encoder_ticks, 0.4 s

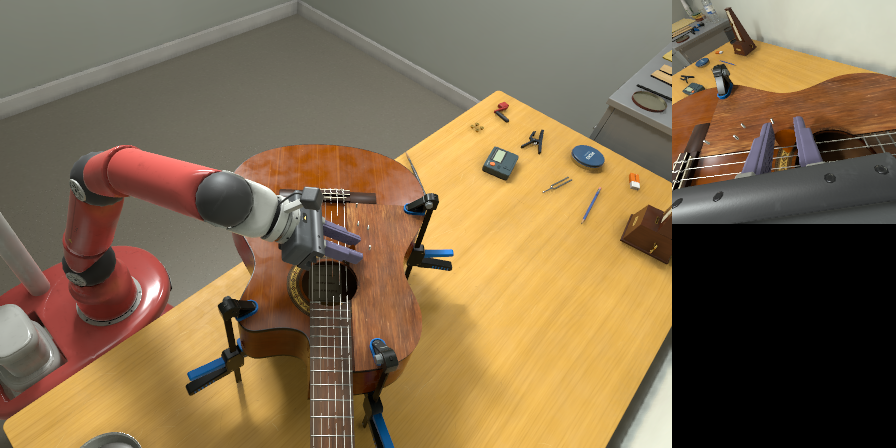R joints 59 19 -24 54 45 62 138, 336 -573 265, 65 -57 -50, -65 -76 0, 25. Torso joints 175. Camera -42 -838 853, 51 41 -76, 70 -71 9
2721,2259,1779,2657,2562,2748,3622,25,175

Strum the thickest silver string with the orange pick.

2721,2253,1778,2663,2562,2750,3621,24,175
